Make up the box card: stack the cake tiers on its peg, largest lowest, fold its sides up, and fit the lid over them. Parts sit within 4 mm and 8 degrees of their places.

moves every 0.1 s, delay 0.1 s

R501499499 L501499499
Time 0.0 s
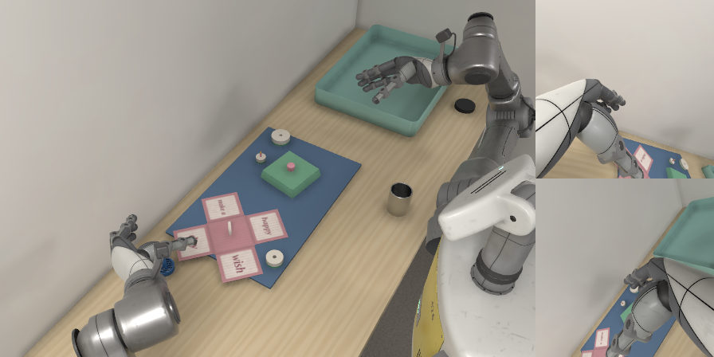C546 R557678497412542479491530595104t509490633i525612635m507613635r489613631e653714513 L451689403536539585593491465104t509510633i525388635m507387635r489387631e480729294

R501497499 L501497499
R501491498e500491500 L501491499e500492500
R501482498e500483500 L501482498e500484500
R501475498e499476501 L501475498e500477501
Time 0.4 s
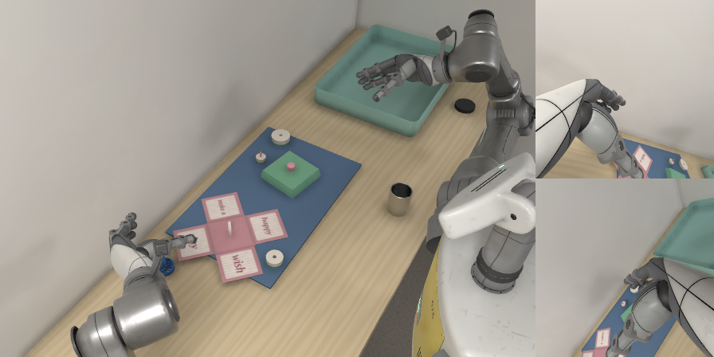C546 R557676497412542479491530595104t509490633i525612635m507613635r489613631e652712513 L451686404536539585593491465104t509510633i525388635m507387635r489387631e479727294

R501471499e498473502 L501471498e499474501
R501472499e498473501 L501472499e499474501
R501475499e500476500 L501475499e500476500
R501476498e500477500 L501477499e500478500
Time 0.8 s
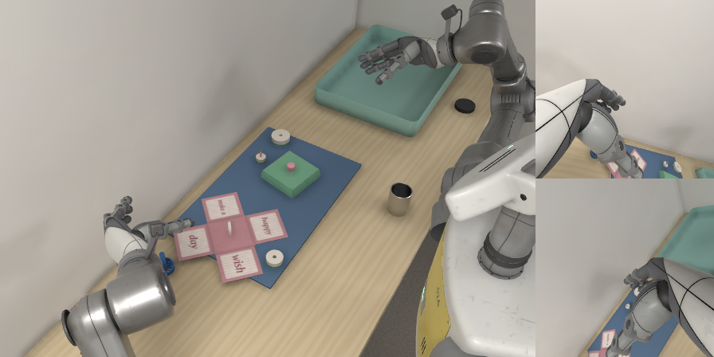C546 R557665498412542479491530595104t509490633i525612635m507613635r489613631e652702514 L451675404536539585593491465104t509510633i525388635m507387635r489387631e479717294

R501477498e500477500 L501476498e500478501
R501477498e500477500 L501476498e500478501
R501480499e501480499 L501480499e501480500
R501486499e502486498 L501487499e502486499
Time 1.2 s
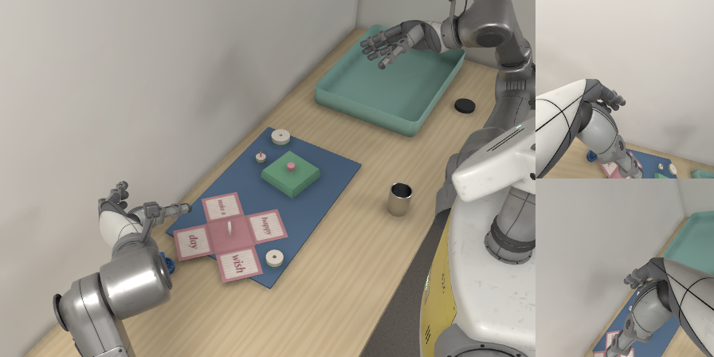C546 R557655497412542479491530595104t509490633i525612635m507613635r489613631e652692514 L451665403536539585593491465104t509510633i525388635m507387635r489387631e479707294

hold
hold
hold
hold
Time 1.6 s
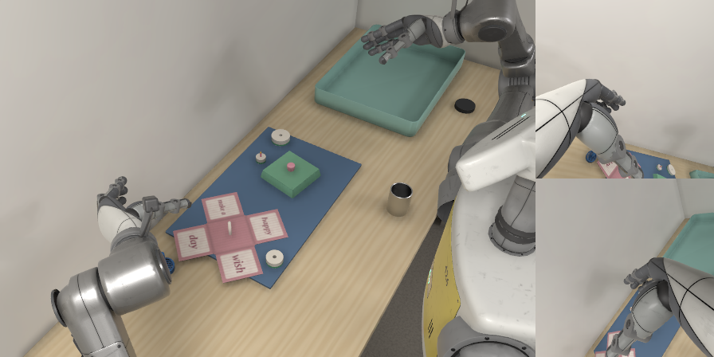C546 R557653497412542479491530595104t509490633i525612635m507613635r489613631e653689513 L451664404536539585593491465104t509510633i525388635m507387635r489387631e480704294

hold
B500501498
B500503490
B500506477
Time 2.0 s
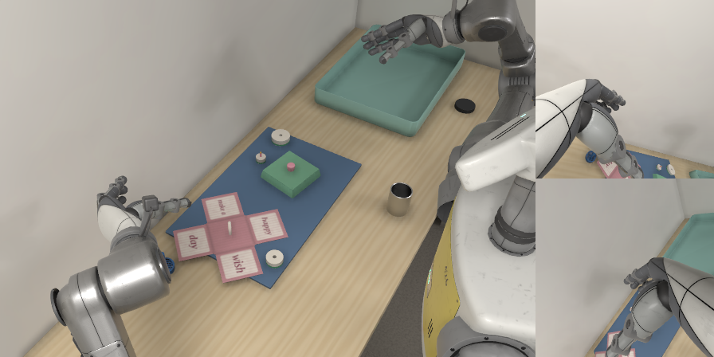C546 R558653498412542479492530595104t509490633i525612635m507613635r489613631e653689513 L451664404536539585593491464104t509510633i525388635m507387635r489387631e480704294

B501509463
R501499498 B502513451
B502516440
B502519431
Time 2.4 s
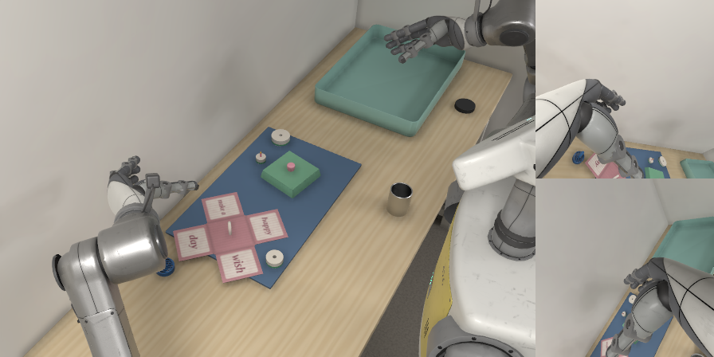C546 R571653498410542489503530595104t509490633i525612635m507613635r489613631e665689504 L455664417546539580588491454104t509510633i525388635m507387635r489387631e472704303

B502520425
B502521422
B503520422
B503520424
